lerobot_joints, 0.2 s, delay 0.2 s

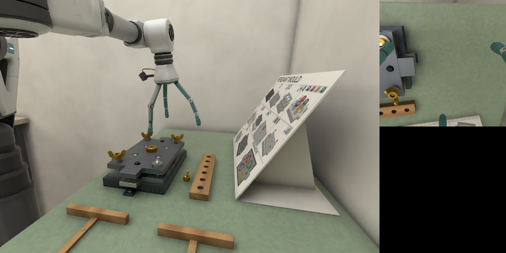R joints 98 58 -89 114 88 -84 32, 605 -246 912, 15 8 -99, 89 42 17, 175, tips 0 -97 199, 84 48 199, -83 48 200. Torso joints 277. Base. Camera 414 -879 1066, 37 90 -24, 93 -38 2
{"j1.pos": 98.4, "j2.pos": 57.6, "j3.pos": -88.8, "j4.pos": 114.4, "j5.pos": 87.8, "j6.pos": -84.1, "j7.pos": 31.8, "grip.pos": 100, "thumb_x.pos": 0.0, "thumb_y.pos": -97.4, "thumb_z.pos": 199.1, "index_x.pos": 83.8, "index_y.pos": 48.2, "index_z.pos": 199.2, "middle_x.pos": -83.4, "middle_y.pos": 48.1, "middle_z.pos": 199.7, "t1.pos": 276.8, "forward.pos": 0.0, "left.pos": 0.0, "turn_left.pos": 0.0}

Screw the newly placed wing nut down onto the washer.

{"j1.pos": 99.2, "j2.pos": 61.2, "j3.pos": -90.3, "j4.pos": 112.1, "j5.pos": 85.3, "j6.pos": -84.7, "j7.pos": 45.1, "grip.pos": 100, "thumb_x.pos": 0.0, "thumb_y.pos": -92.0, "thumb_z.pos": 201.1, "index_x.pos": 83.9, "index_y.pos": 48.3, "index_z.pos": 199.2, "middle_x.pos": -83.6, "middle_y.pos": 48.5, "middle_z.pos": 199.1, "t1.pos": 276.1, "forward.pos": 0.0, "left.pos": 0.1, "turn_left.pos": 0.0}
